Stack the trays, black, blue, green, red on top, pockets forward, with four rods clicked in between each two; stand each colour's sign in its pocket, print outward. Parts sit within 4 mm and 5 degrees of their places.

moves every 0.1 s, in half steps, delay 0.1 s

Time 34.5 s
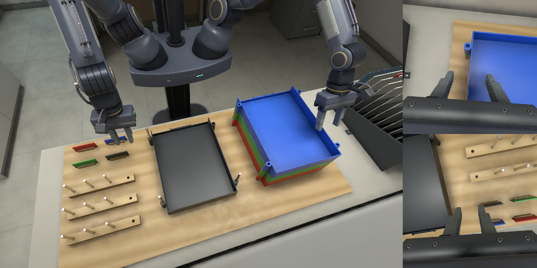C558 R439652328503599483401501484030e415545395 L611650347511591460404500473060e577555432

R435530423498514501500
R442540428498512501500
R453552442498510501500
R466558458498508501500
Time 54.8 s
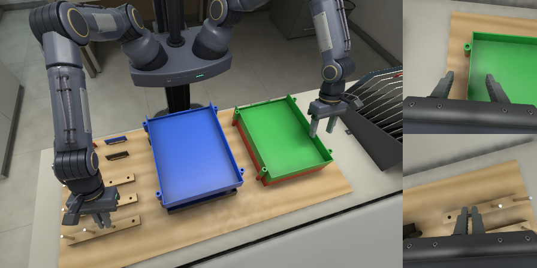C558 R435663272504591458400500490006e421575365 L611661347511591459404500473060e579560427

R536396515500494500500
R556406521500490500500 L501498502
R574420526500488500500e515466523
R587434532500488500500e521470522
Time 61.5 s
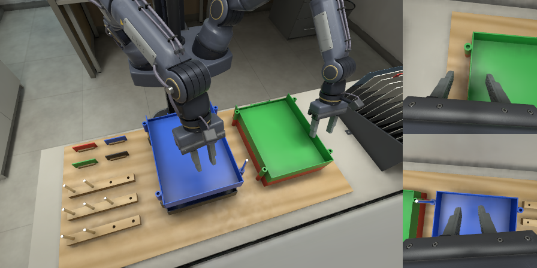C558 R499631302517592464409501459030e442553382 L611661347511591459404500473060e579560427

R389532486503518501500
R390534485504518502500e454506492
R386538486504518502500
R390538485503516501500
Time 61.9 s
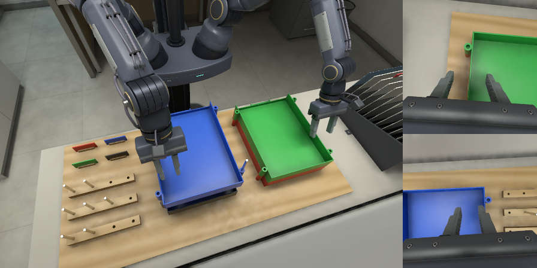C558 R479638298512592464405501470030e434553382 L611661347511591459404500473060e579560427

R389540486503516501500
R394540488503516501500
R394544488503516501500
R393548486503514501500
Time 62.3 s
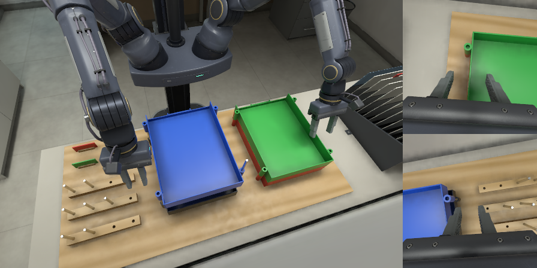C558 R456646295507593465402501482030e426555380 L611661347511591459404500473060e579560427

R399552487501512502500
R407560489501510502500
R425564491501508502500
R455566496
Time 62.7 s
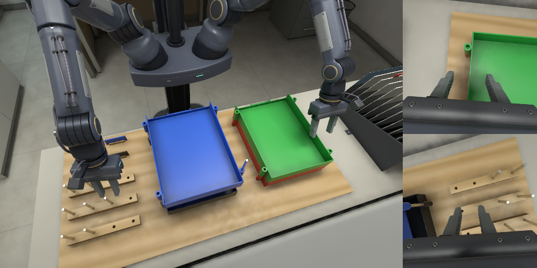C558 R435658291504594466400500491030e418560376 L611661347511591459404500473060e579560427

R483562499500502500500
R499550503
R501532502
R499514503
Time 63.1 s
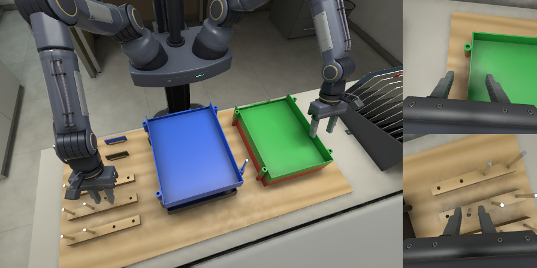C558 R429671291503594466400500493030e417567371 L611661347511591459404500473060e579560427

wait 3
R501498502
hold
R504498502
hold
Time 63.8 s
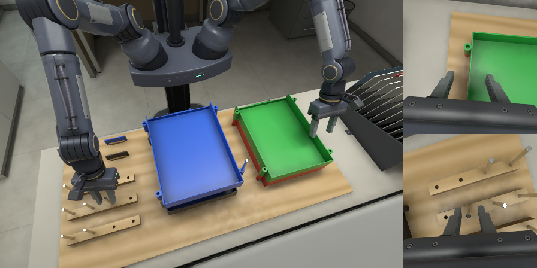C558 R429673291503594466400500493030e417568370 L611661347511591459404500473060e579560427

hold
hold
R500498500500500500470
hold
hold
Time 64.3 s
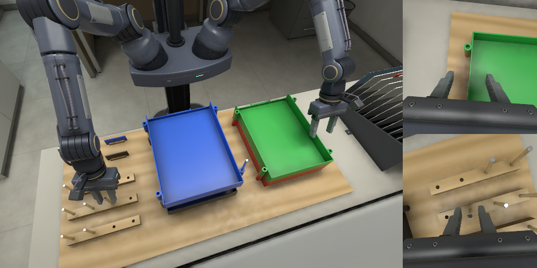C558 R430673291502594466400500493029e417568370 L611661347511591459404500473060e579560427

R499498503
hold
hold
R499486503
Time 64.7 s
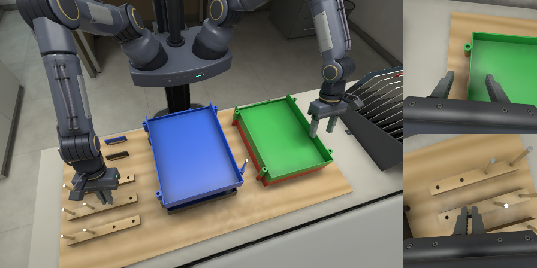C558 R429673291502594466400500493006e417568370 L611661347511591459404500473060e579560427

R499464503
R501434502
R506410501500498500500
R517400501500496500500
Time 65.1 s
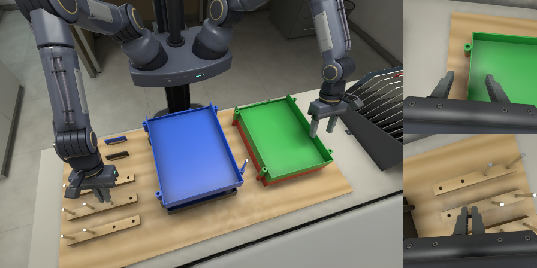C558 R430664291503594466400500493006e417562375 L611661347511591459404500473060e579560427

R538398499500492500500
R559406500500488500500
R578416499500486500500
R587432498500488500500
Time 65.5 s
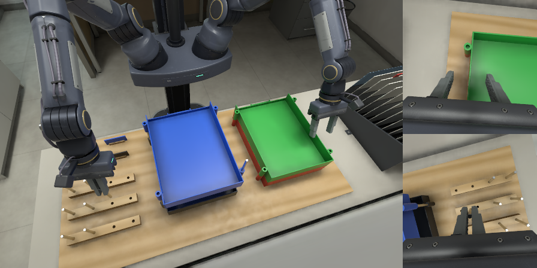C558 R439643290505594466401500486006e420555380 L611661347511591459404500473060e579560427

R596442497500488500500
R600454500500488500500
R597466499500488500500
R585484499500490500500
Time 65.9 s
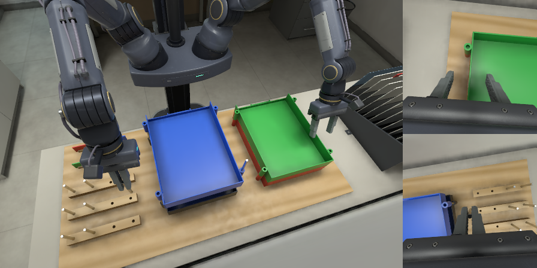C558 R457633290507594467402500478006e426555380 L611661347511591459404500473060e579560427

R571500499499494498500
R545514499
R517518501
R501516502500498500500
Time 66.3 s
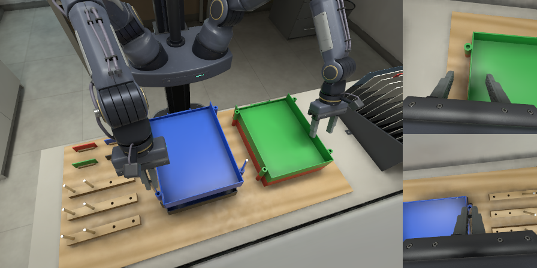C558 R472632290509594467403500474006e434557378 L611661347511591459404500473060e579560427

hold
hold
hold
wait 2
R497500502
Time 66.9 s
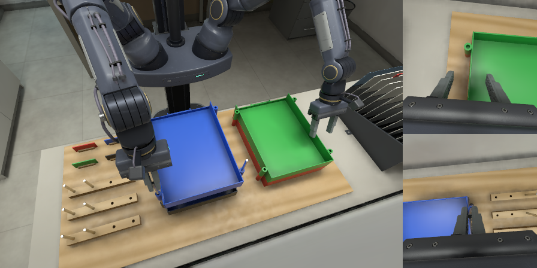C558 R473634290509594467404500473006e434557377 L611661347511591459404500473060e579560427

R495500503
hold
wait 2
R498500501
R498506501
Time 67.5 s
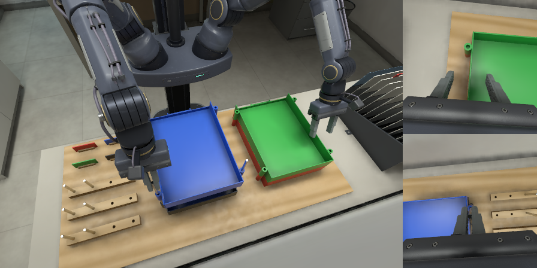C558 R472635290509594467404500473006e434557377 L611661347511591459404500473060e579560427

R498512501
R498516501
R498518501
R498520501
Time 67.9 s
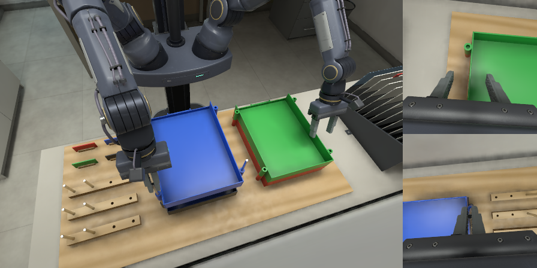C558 R472637290509594467404500473006e434558377 L611661347511591459404500473060e579560427

R498520504
R498516504
R498516504
R498514501
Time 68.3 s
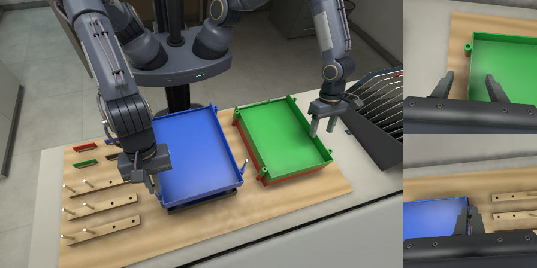C558 R472639290510594466404500473006e434559376 L611661347511591459404500473060e579560427

R497502502
R497490502
R497488502
R499488503
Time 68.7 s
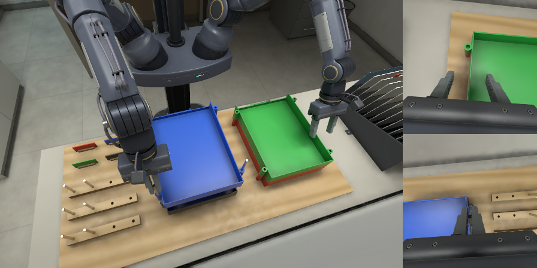C558 R472639289509594468404500473006e434559376 L611662346511591459404500473060e579560427

hold
hold
hold
R498502501499500498524
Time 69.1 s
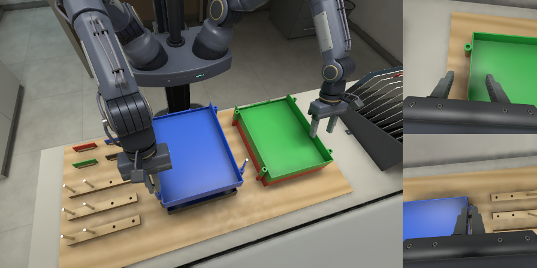C558 R472638289509594467404500473006e434558376 L611661347511591459404500473060e579560427

R498506504
R497504502
hold
R499496503
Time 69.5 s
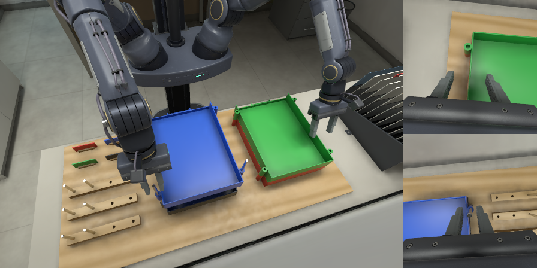C558 R472639289509594467404500473030e434558376 L611661347511591459404500473060e579560427

R499488503
R499468503
R497450502
R483442506500502500500
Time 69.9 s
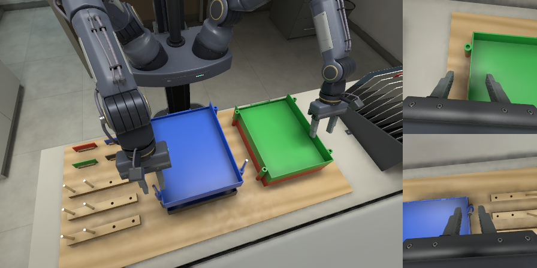C558 R472634290510594467404500473030e434557378 L611661347511591459404500473060e579560427

R464448511500504500500
R434478519501506502500
R406510525500510500500
R393534526500512500500
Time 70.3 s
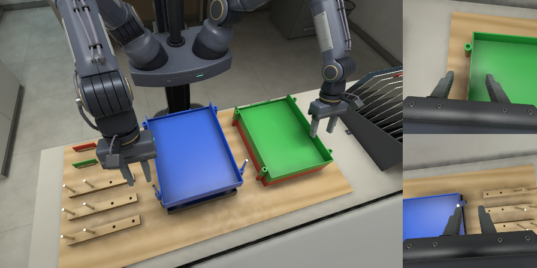C558 R460628293508594466403500477030e427552383 L611661347511591459404500473060e579560427

R391544528500514500500
R396550527502516499500
R397552529502516499500
R400556527500516500500
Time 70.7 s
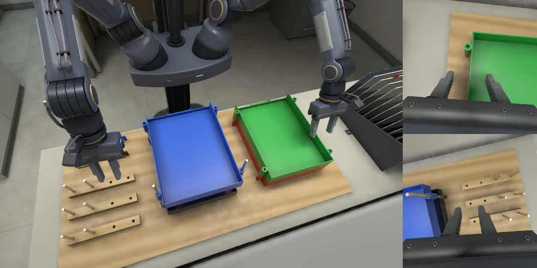C558 R437639298504594466401501488030e417550387 L611661347511591459404500473060e579560427

R405558526500516500500e463508502
R408564527500516500500
R411568524500514500500
R423576521500510500500
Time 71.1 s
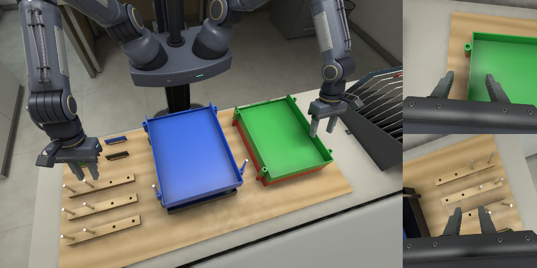C558 R418653303501594466400501499030e410552387 L611661347511591459404500473060e579560427

R440578518500508500500
R464576511
R487564506
R499548503
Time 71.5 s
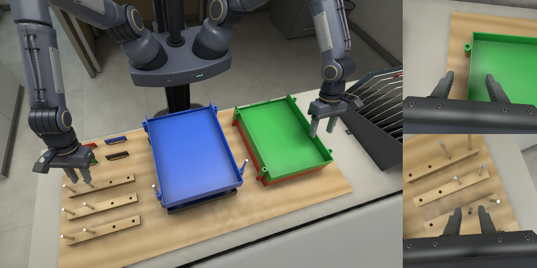C558 R409668305500594466400501503030e407559381 L611661347511591459404500473060e579560427

R499532503
R499516503
hold
hold
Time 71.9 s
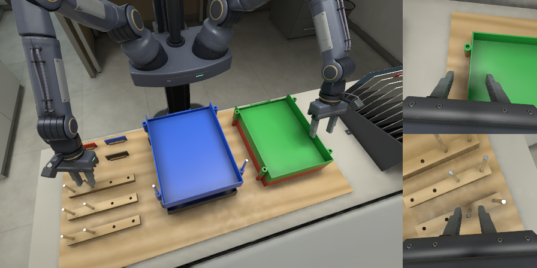C558 R409673305499594466400501503030e407561379 L611661347511591459404500473060e579560427

hold
hold
R503498501
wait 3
R499498503500500500470
hold
hold
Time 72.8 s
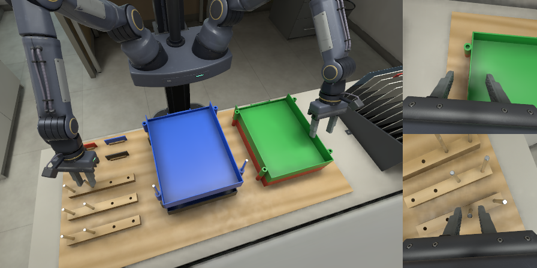C558 R410673305499594466400500503030e408561379 L611661347511591459404500473060e579560427

hold
hold
hold
hold
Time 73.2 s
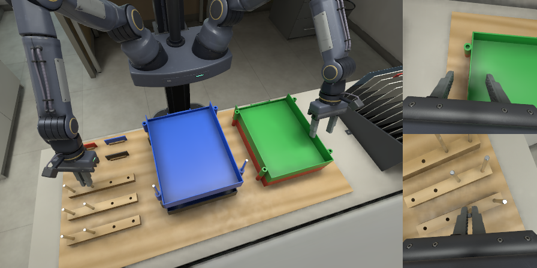C558 R410673305499594466400500503006e408561379 L611661347511591459404500473060e579560427

hold
R500486500
R500466500
R501438502
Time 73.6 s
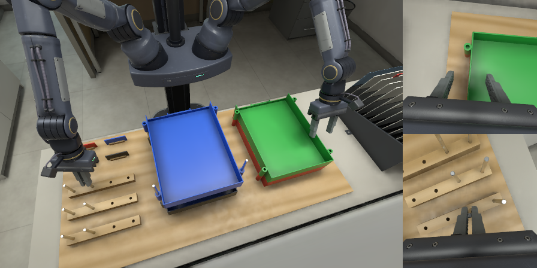C558 R410671305499594466400500503006e408560379 L611661347511591459404500473060e579560427

R503414505
R510402512500496500500
R524402525500492500500
R538408540500490500500
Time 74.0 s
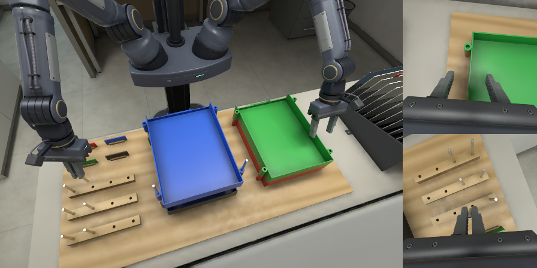C558 R411654306500594466400500501006e408553387 L611661347511591459404500473060e579560427

R551420553500488500500
R562434562500486500500
R569448570500486500500
R574460574500484500500
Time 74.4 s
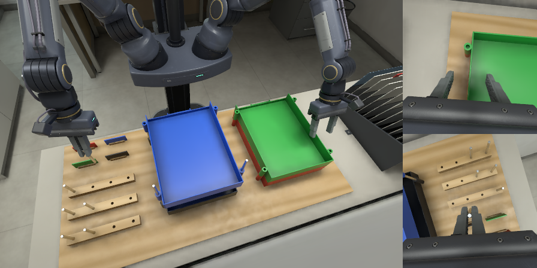C558 R425637319503594465400500491006e409541406 L611661347511591459404500473060e579560427

R573470572502486499500
R575476575502486499500
R577482579500486500500
R575488575500488500500
